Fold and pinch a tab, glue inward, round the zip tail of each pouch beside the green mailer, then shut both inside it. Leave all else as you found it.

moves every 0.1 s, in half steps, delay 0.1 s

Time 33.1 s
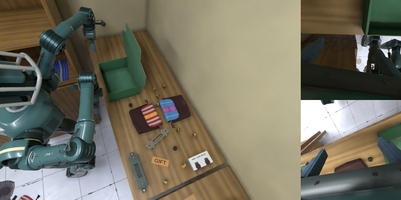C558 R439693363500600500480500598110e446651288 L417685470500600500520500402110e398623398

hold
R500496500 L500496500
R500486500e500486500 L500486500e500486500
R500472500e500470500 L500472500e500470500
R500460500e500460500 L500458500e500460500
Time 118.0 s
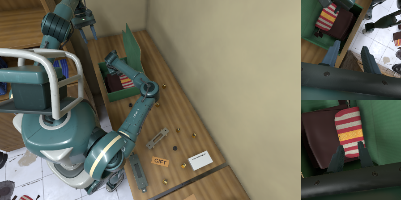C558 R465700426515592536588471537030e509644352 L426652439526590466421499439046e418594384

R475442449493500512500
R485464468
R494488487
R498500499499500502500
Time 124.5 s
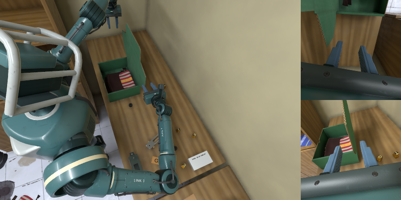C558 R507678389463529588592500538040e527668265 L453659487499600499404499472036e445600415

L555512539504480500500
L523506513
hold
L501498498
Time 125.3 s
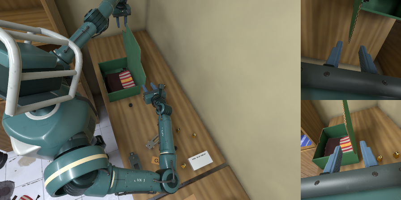C558 R506678390463529588592500538040e528666266 L463662494499600501408500461036e443608421

Re518444503
Re515448506
Re512450507
R503500499e509460506
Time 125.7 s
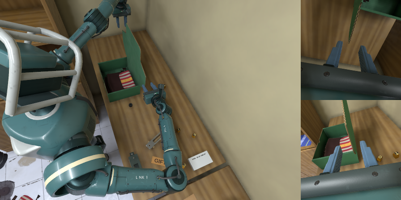C558 R506678390463529588592500538040e531654266 L463662494499600501408500461036e443608421

Re507464505
Re505466509
Re504468506
Re503474510
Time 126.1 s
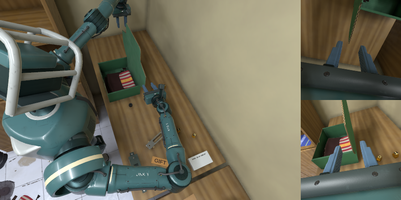C558 R507678389463529588592500539040e533646267 L463662494499600501408500461036e443608421

Re502476505
Re502470505
Re501472507
Re501476509
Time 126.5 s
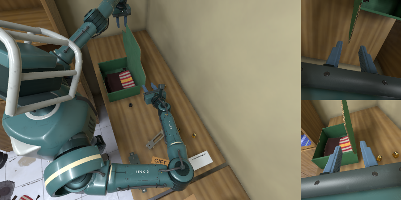C558 R507678389463529588592500539040e534640269 L463662494499600501408500461036e443608421

R500500500e501478509
Re500484504
hold
hold
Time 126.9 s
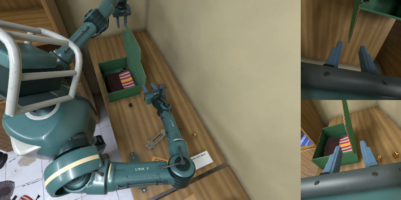C558 R506678389463529588592500539040e534636270 L463662494499600501408500461036e443608421

hold
R493504517500500500496 L500518500502500501496
R485506531 L501536498
R481508537 L503544499501498498496
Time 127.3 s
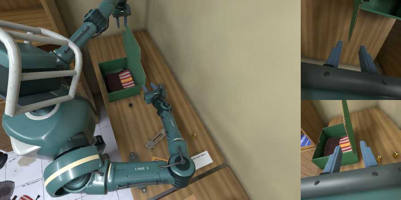C558 R506678391463529588592500539040e534636272 L463663494499600502408500461032e444608420

R481510536 L503544499
R481510536501502498500 L503542499501498498497e506510500
R483508532 L503540499500498500500e504510501
R488506519500500500496 L500524500500498500496
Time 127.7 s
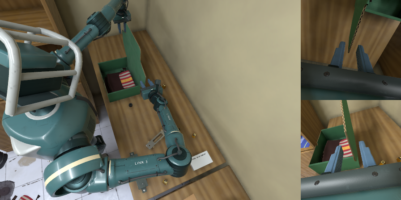C558 R502680399463529588592500538036e532639280 L463673493500600502408501460025e446610420

R497502507 L500508500
R500500500500500500496 L501500498500500500496
hold
R500500500500500500496 L500500500500500500496
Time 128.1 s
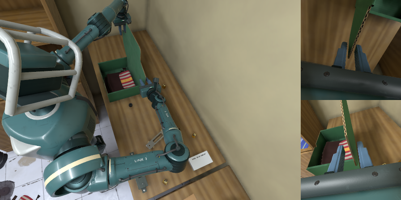C558 R500681401463529588592500538028e532640282 L463676493500600502409501459017e447611420

hold
R500498500500500500496 L500498500500500500496
hold
R500500500500500500496 L500500500500500500497
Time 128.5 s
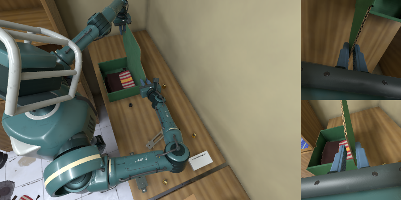C558 R500681401463529588592500538020e532639282 L463676493500600502409501459009e447611420

hold
R500500500500500500496 L500500500500500500497
hold
R500500500500500500497
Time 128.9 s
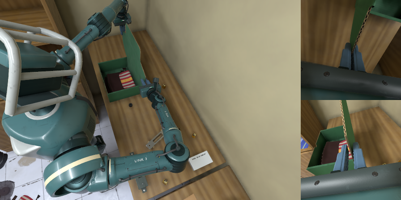C558 R500681401463529588592499538012e532639282 L463676493500600502409501459002e447611420

L500500500500500500505
R500500500500500500497
hold
hold
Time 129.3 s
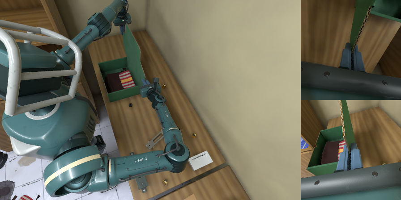C558 R501681401463529588592499538003e532639282 L463676493500600502409501459002e447611420

hold
R500500500500500500497
hold
hold
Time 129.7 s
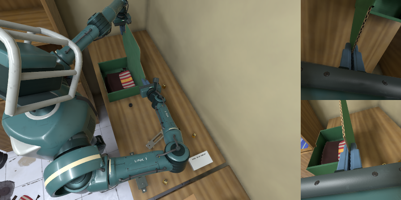C558 R501681401464529588592499538002e532639282 L463676493500600502409501459002e447611420

R500500500500500500505 L500500500500498500500
hold
R498500499500504500500 L496500499500494500500
R488502497501518498500 L484500491501476498500
R481502494501532498500 L472500484501456498500
